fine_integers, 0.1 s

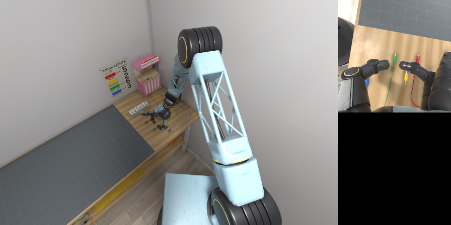R 576 342 67, -30 43 -85, 65 75 15, 22, tips 0 -24 158, 30 121 160, 0 21 159, -30 122 160. Camera 14 209 968, 60 4 -80, 7 -100 0
57568,34156,6663,-8845,-25132,-4378,2193,0,-2424,15778,3034,12149,15987,0,2099,15948,-3034,12150,15986

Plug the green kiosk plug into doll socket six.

57523,35523,4635,-9502,-24782,-4709,2260,0,-2467,15721,3034,12507,15635,0,2128,15963,-3034,12509,15633
